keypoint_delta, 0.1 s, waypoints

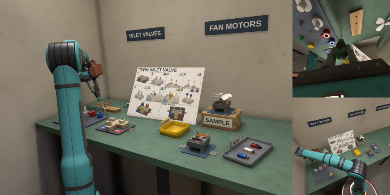R -327 259 1314, 38 87 -32, 64 1 77, 31. Camera 411, -2 24 97, 100 7 0

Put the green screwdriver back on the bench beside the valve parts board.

R495506504502499504497499498
